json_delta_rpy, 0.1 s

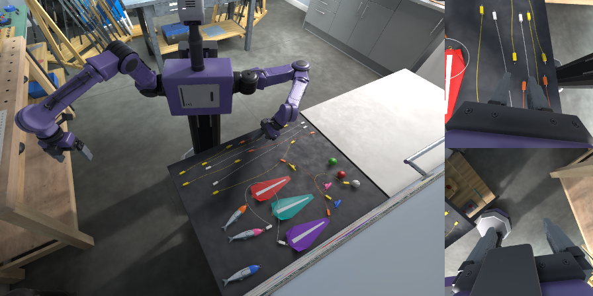R 488 -468 273, 0 0 -100, 0 -100 0, 94. L 333 273 122, 11 -57 -81, -98 -20 0, 34. Base. Camera 955 64 934, -59 4 -81, 6 100 1

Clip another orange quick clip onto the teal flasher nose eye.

{"base": {"forward": 0.0, "left": 0.0, "turn_left": 0.9}}
